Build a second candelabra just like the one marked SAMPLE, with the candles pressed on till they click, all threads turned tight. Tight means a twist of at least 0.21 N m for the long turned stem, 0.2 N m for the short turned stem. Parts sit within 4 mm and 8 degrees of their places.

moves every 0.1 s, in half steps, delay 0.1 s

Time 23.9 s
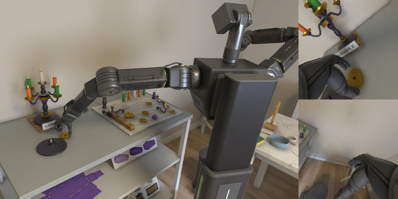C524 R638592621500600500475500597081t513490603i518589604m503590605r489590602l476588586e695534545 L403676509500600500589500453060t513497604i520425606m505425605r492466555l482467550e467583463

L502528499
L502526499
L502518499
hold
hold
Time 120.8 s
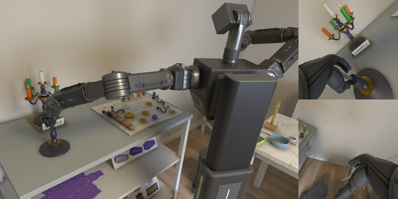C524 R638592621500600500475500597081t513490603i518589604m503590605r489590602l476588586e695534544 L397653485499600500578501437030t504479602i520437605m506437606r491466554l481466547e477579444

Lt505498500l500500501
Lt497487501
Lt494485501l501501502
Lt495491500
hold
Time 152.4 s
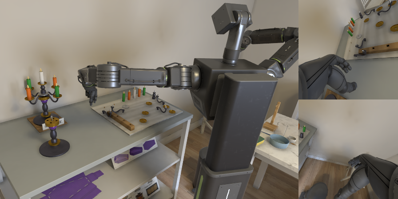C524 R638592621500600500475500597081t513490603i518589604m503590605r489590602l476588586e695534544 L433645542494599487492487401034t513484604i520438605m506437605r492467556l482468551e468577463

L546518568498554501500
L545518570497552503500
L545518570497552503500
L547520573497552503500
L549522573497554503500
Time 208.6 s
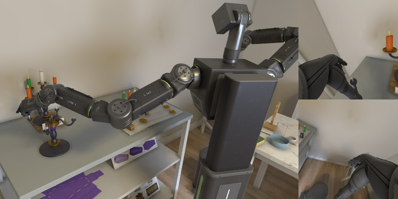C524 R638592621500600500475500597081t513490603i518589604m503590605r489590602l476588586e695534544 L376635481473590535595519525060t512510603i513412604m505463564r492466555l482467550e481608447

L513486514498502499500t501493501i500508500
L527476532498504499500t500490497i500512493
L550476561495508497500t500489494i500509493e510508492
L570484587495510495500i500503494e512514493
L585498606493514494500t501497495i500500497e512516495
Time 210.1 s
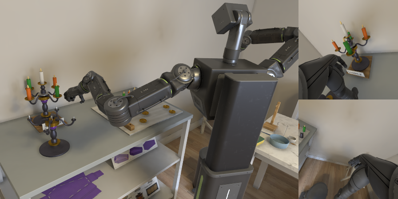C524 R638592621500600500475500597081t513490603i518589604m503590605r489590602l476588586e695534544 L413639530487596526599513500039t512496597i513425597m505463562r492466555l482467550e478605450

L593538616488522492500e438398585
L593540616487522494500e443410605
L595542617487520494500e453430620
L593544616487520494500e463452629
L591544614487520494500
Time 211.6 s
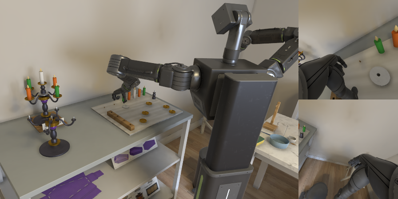C524 R638592621500600500475500597081t513490603i518589604m503590605r489590602l476588586e695534544 L465667596500600503592501462039t512496597i513425597m505463563r492466555l482467550e470584522

L544536551
L526518528
L510506509
hold
hold
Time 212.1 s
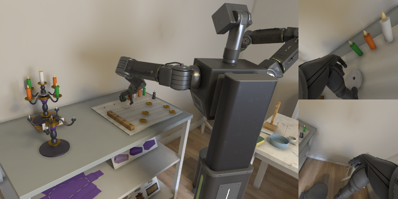C524 R638592621500600500475500597081t513490603i518589604m503590605r489590602l476588586e695534544 L474674607500600500590500457039t512496597i513425597m505463563r492466555l482467550e477589534

hold
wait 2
L499498498
L497500497
hold
hold
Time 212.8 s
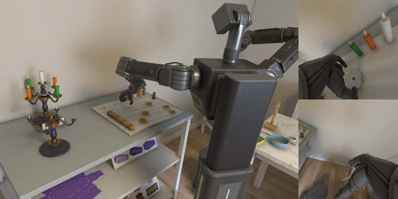C524 R638592621500600500475500597081t513490603i518589604m503590605r489590602l476588586e695534544 L473674607500600500590500457039t512496597i513425597m505463563r492466555l482467550e477589534

hold
L501514496e508504510
L502530494
L502538494
L501536496
L501526496
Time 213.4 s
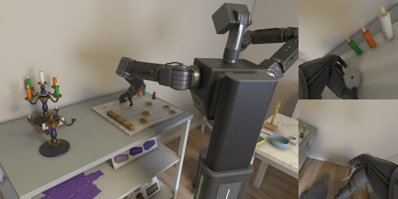C524 R638592621500600500475500597081t513490603i518589604m503590605r489590602l476588586e695534544 L473677606500600500590500457039t512496597i513425597m505463563r492466555l482467550e478591535

hold
hold
L499506498500500500500t501498497i500503497
Lt501496494i500505494
Lt501496495i500505495
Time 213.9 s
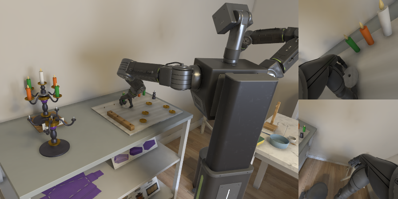C524 R638592621500600500475500597081t513490603i518589604m503590605r489590602l476588586e695534544 L474680606500600500590500457038t512495596i513425597m505463563r492466555l482467550e479592536

L499502498t500496497i500505497
Lt500495499i500505499
Lt500495500i500505500
Lt500499500i500501500
Lt500497500i501504499m500500498r500500499l501500499
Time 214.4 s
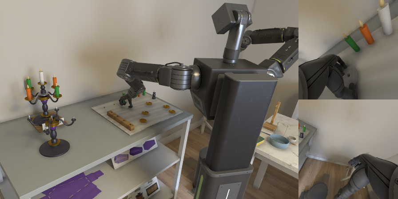C524 R638592621500600500475500597081t513490603i518589604m503590605r489590602l476588586e695534544 L473681606500600500590500457029t513489591i513432592m505463563r492466555l482467550e479593536

Lt500496500i501505499m500500497r500500497l501500498
Lt501495499i501506499
Lt500495499m500500497l500500498
Lm500500497r500500498l500500498
Lt500494499i501507498r500500498l500500498
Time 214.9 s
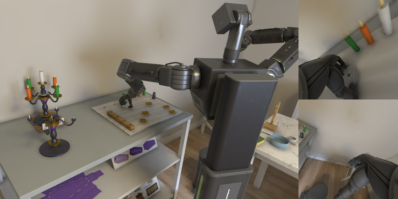C524 R638592621500600500475500597081t513490603i518589604m503590605r489590602l476588586e695534544 L473681606500600500590500457028t514489591i513432592m505463559r492466553l482467548e479593536

Li501508498m500500497r500500498l500500498
hold
Lt500493499i501509498m500500497r500500498l500499498
hold
L501494498
L501488498m500499499r500499498l500499499
L501482498
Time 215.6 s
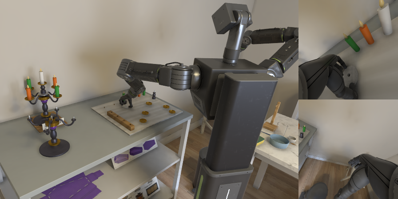C524 R638592621500600500475500597081t513490603i518589604m503590605r489590602l476588586e695534544 L473681606500600500590500457028t514489591i513432592m505463554r492466549l482466544e479593536

L499476496
L492462483
L480446466
L461432436500502500500m500500499r500499499l500500499e452452431
L447426411e442452401
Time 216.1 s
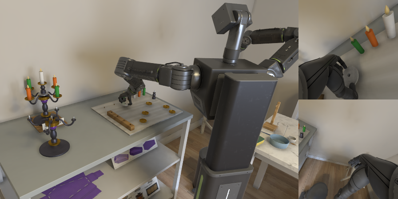C524 R638592621500600500475500597081t513490603i518589604m503590605r489590602l476588586e695534544 L472674603500600500590500457029t514489591i513432592m505462553r492466548l482465544e476589533

L435428389501504498500e438468369
L430430377e442480347
L426434374500504500500
L425438372498504499500
L425440372
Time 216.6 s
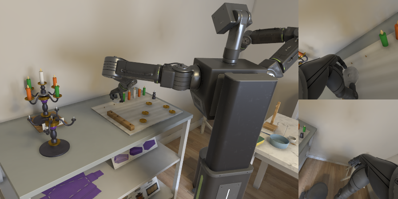C524 R638592621500600500475500597081t513490603i518589604m503590605r489590602l476588586e695534544 L459661582500600501589500455029t514489591i513432592m505462553r492465547l482465543e465583508

L425444370498504499500
L424448368500504500500
L424450368500504500500
L424452368500504500500
L424454368500504500500e545530363
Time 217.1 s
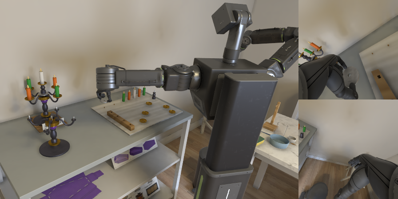C524 R638592621500600500475500597081t513490603i518589604m503590605r489590602l476588586e695534544 L444650558501600500588500452029t514489591i513433592m505462553r492465547l482465543e464584476

L422456367499504502500e550526375
L422458367499504502500e556528387
L423462365499504502500
L423462365500504500500
L423466365500504500500
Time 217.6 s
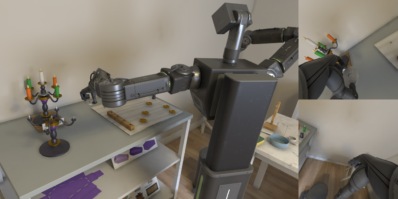C524 R638592621500600500475500597081t513490603i518589604m503590605r489590602l476588586e695534544 L428642532500600501586500450029t514489591i513433592m505462553r492465547l482465543e473589451

L421468363498504499500e545508442
L421472363498504501500
L421474363499504502500
L421480363499504502500
L423486365
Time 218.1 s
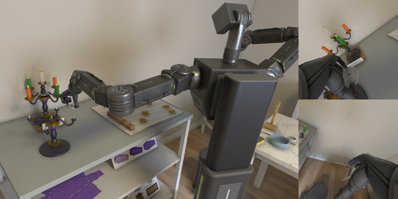C524 R638592621500600500475500597081t513490603i518589604m503590605r489590602l476588586e695534544 L412636506501600500585499447029t514489591i513433592m505462553r492465547l482465543e482590439

L428494375499502502500
L438500392499502502500
L458502426
L478500459
hold
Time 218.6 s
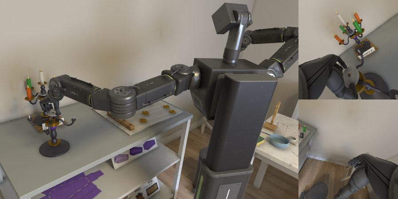C524 R638592621500600500475500597081t513490603i518589604m503590605r489590602l476588586e695534544 L399636485501600501584500446029t514489591i513433592m505462553r492465547l482465543e484591437

hold
hold
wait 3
L504498501
Le502510501
hold
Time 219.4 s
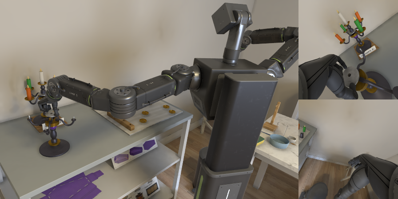C524 R638592621500600500475500597081t513490603i518589604m503590605r489590602l476588586e695534544 L399636484500600500584500446029t514489591i513433592m505462553r492465547l482465543e484591437

hold
hold
Lt499492498r499499500
hold
L502498499
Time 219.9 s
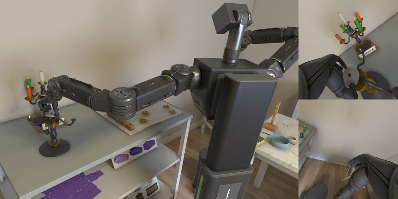C524 R638592621500600500475500597081t513490603i518589604m503590605r489590602l476588586e695534544 L399636484500600500584500446029t513489591i513432592m505462553r491464547l482465543e484592437

L502498499502500499500
L502500499505500495500
L501500498508500494500
L501502498508500492500
L501500498508500492500
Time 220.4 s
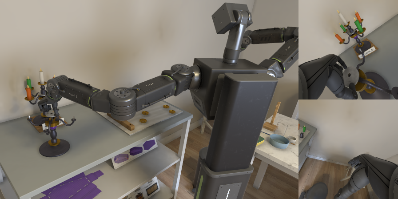C524 R638592621500600500475500597081t513490603i518589604m503590605r489590602l476588586e695534544 L399636484502600503584499446029t513488591i513432592m505462553r491464547l481465543e484592437

L501500498508500492500
L501500498508500492500
L501500498510500492500
L501506498508500492500
L501512498
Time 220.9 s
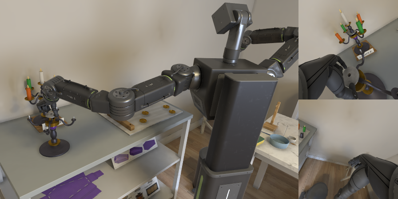C524 R638592621500600500475500597081t513490603i518589604m503590605r489590602l476588586e695534544 L399637484508599508584498446029t513488591i513432592m505462553r491464547l481465543e483593439

L501520498
L502524499
L502522499
L502514499
hold
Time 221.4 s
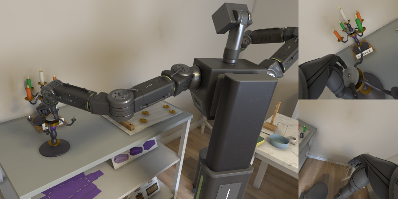C524 R638592621500600500475500597081t513490603i518589604m503590605r489590602l476588586e695534544 L399641484510599510584497446029t513488591i513432592m505462553r491464547l481465543e483595440

hold
hold
hold
Lt500494498i501507498
L502500499t500498500i500502500
Lt500501500i500499500
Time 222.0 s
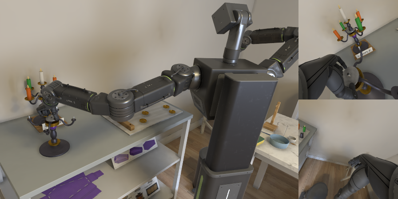C524 R638592621500600500475500597081t513490603i518589604m503590605r489590602l476588586e695534544 L399641484510599510584497446029t513488591i513432592m505462553r491464547l481465543e483595440

L502494499t500502500i500499500
L502476501t499503500i500497500
L502458501t500504502i500497502
L502460501t500504503i500496503m500501504r500500501l500500501
Lm500502506r500502505l501502505
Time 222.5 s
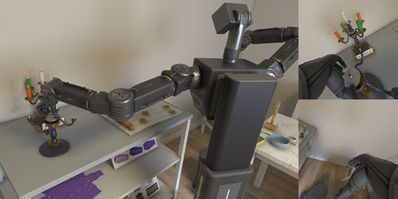C524 R638592621500600500475500597081t513490603i518589604m503590605r489590602l476588586e695534544 L399638484510599510584497446034t513492592i513429593m505462553r491464547l481465543e483594440

L502488499m500501507r500501504l500501503
Lm500500505r500501506l501501505
Lm500499504
Lr500501503l501501503
Lr500500501l500500501
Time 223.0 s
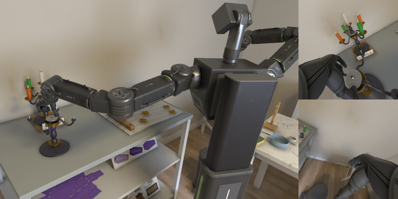C524 R638592621500600500475500597081t513490603i518589604m503590605r489590602l476588586e695534544 L399636484510599510584497446036t513494594i513427595m505464561r491466554l482467549e482593439

Lt500501502i500498503m500500504
Lt500506507i502493508m499496519
Lt502512509i504488509m499479536
Lt501514507i506488506m500459537r500500501
Lt500510502i505495502m501456524l501500501
Li503497500m501468507
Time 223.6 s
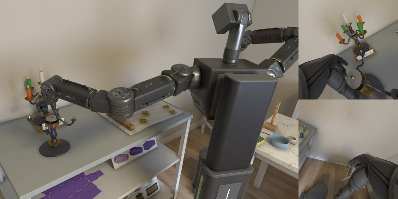C524 R638592621500600500475500597081t513490603i518589604m503590605r489590602l476588586e695534544 L399636484510599510584497446056t514503603i516416604m504454591r491466554l482467549e482593439

Lm501482500
Lt499501500
hold
Lm500499500
L504496501t500493501i500503501m500503500
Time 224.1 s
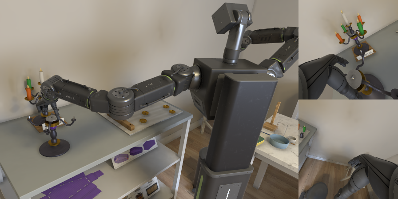C524 R638592621500600500475500597081t513490603i518589604m503590605r489590602l476588586e695534544 L399636484510599510584497446081t513510603i520410604m506410605r491466555l482467550e482593439

L516488517500502500500t500489501i500508501m500509500
L531480537499504502500t500487501i500511501m500512500
L554478568499508502500t500488500i500512500m500512500
L574482595499510502500t500488500i500511500m500512500
L587490615499512502500t500494500i500511500m500512500
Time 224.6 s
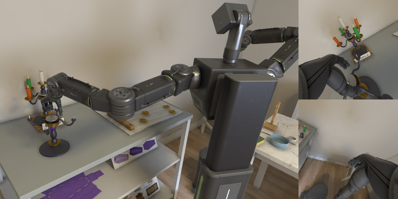C524 R638592621500600500475500597081t513490603i518589604m503590605r489590602l476588586e695534544 L404634490509599509583497444059t513495605i520424605m505424605r491466555l482467550e483592438

L593498623499514502500t500493500i500505500m500505500e501494498
L597502626499516502500t500496500i500505500m500505500e492496508
L597506626500516500500t500497500i500501500m500501500e483496518
L597508626498516499500t500494499i500503499m500504499r500500499l500500499e477494525
L597510626498516501500t500501500i500501500m500501500r500501500l500501500
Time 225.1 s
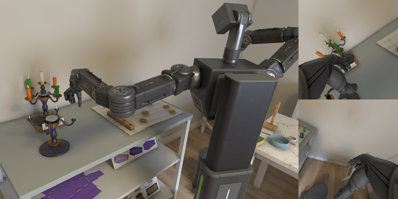C524 R638592621500600500475500597081t513490603i518589604m503590605r489590602l476588586e695534544 L419633512509599508578498437042t513487605i520433605m505433605r491466555l482467550e483591438

L597512626499518502500t500496500i500503500m500503500l500500499
L597512626499518502500t500502500i500501500m500500501l500500501
L597514626499518502500t500501500
L595514625499518502500e450486578
L595514623499518502500e450486584
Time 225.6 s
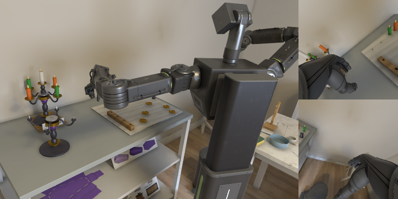C524 R638592621500600500475500597081t513490603i518589604m503590605r489590602l476588586e695534544 L439636539508600505570498428038t513486604i520435605m505435606r491467556l482467550e476588447

L595514623499518502500e451486597
L595516623499518502500
L595516623499518502500
L597518624499520504500
L597518624501520504500
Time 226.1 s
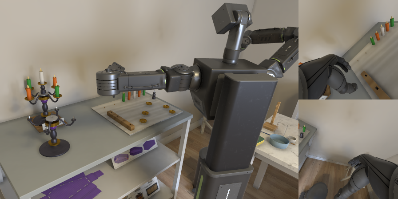C524 R638592621500600500475500597081t513490603i518589604m503590605r489590602l476588586e695534544 L457640563507600503560498420039t512486604i520435605m505435606r491467556l482467551e467585466

L595518623501520504500
L595518623501518502500e491482647
L595518623499518502500e505482650
L595520623499518502500e513484651
L595520623499518504500e527490654
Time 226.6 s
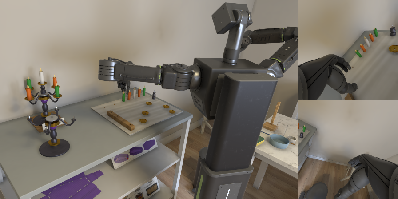C524 R638592621500600500475500597081t513490603i518589604m503590605r489590602l476588586e695534544 L476644588505600501550499413039t512486604i520435605m505435606r491467556l482467551e463581493

L595520623501518504500e536496644
L596520621501516502500e547502641
L596522621501516502500e558508638
L594522621501516502500e567512634
L593524623501516502500e579514629
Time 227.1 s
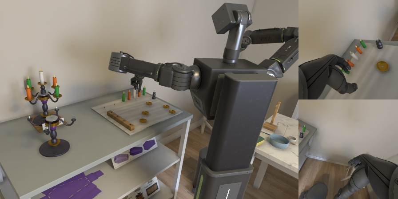C524 R638592621500600500475500597081t513490603i518589604m503590605r489590602l476588586e695534544 L494648612503600500539499408039t512486604i520435605m505435606r491467556l482467551e470580522

L593524623501516502500
L593526623501516502500
L593526623501514502500
L590530618501512502500
L579532604503510503500
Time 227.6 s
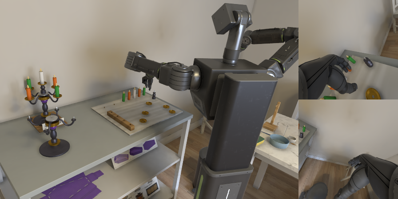C524 R638592621500600500475500597081t513490603i518589604m503590605r489590602l476588586e695534544 L512654636501600499530498404039t512486604i520435605m505435606r491467556l482467551e487584546

L564532586503508503500
L541522555504506501500
hold
hold
hold
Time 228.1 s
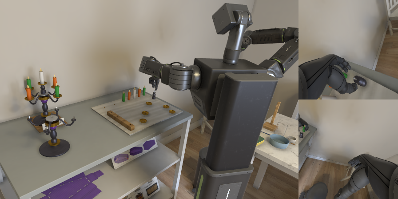C524 R638592621500600500475500597081t513490603i518589604m503590605r489590602l476588586e695534544 L523659650500600500525500403039t512486604i520435605m505435606r491467556l482467551e506591558

hold
L499498498
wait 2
L497498497
hold
L495498497
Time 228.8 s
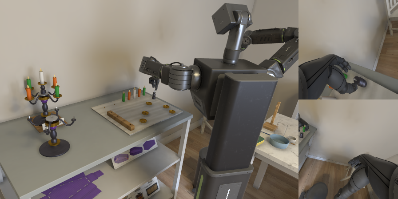C524 R638592621500600500475500597081t513490603i518589604m503590605r489590602l476588586e695534544 L523659650500600500525500403039t512486604i520435605m505435606r491467556l482467551e506592558

hold
hold
hold
L499510496
L499526496499500502500
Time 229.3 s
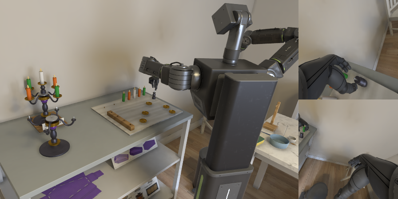C524 R638592621500600500475500597081t513490603i518589604m503590605r489590602l476588586e695534544 L522659650500600500525500403039t512486604i520435605m505435606r491467556l482467551e506592558

L499556496e527530507
L499580496
L501590496
L499584496t500497500i500502500m500504499
L501560496t500495500i500504500m500506499
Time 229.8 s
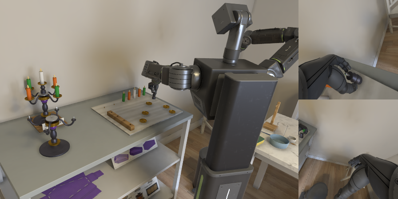C524 R638592621500600500475500597081t513490603i518589604m503590605r489590602l476588586e695534544 L522671650500600500525500403039t512486604i520435605m505435606r491467556l482467551e510598559

L499534496m500505500
Lt500496500i500504500m500504500l500500499
L499504496t500496500i500504500m500504500
Lt500496500i500504500m500505500
Lt500496500i500504500m500505500
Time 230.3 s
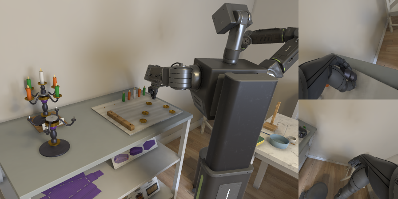C524 R638592621500600500475500597081t513490603i518589604m503590605r489590602l476588586e695534544 L522677650499600500525500403027t513481604i520441605m505442605r491467555l482467550e514603559

Lt500496500i500504500m500505500
Lt500501500i500504500m500499500
Lt500496499i501500500m500502499
Lt501488497i500503499m500505498r500499498l501500499
Lt502481495i499506498m499509497r500500497l501500498
L499496496t501486496i499505498m499507497
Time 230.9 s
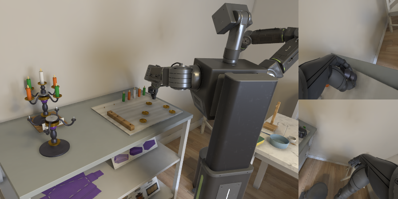C524 R638592621500600500475500597081t513490603i518589604m503590605r489590602l476588586e695534544 L522677650499600500525500403021t513478604i520444605m506445605r491466555l482467550e514603559

L499488496t501486496i499506498m500508497r500500498l501500498
L496478493r500500498l501500498
L485472471500496500500r500500498
L469472440500488500500i499507499m500509497r500500498l500500498
L450470408500482500500t500485496m499509497r500500498l500500498e388448453
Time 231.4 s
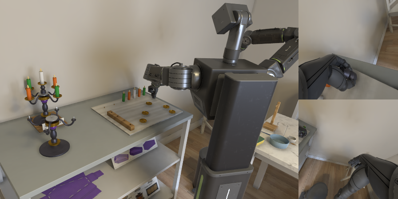C524 R638592621500600500475500597081t513490603i518589604m503590605r489590602l476588586e695534544 L522676650499600500525500403020t513477604i520444605m506445605r492467552l483467547e512601558

L434466385501476498500t501483495i499508498m499510496r500500498e377446436
L424462374499472498500t501481494i498509497m499511496r500499498l500499498e380446424
L417462370499470498500
L415462371498470499500m500510496
L412462373498468499500r500499499l500499499
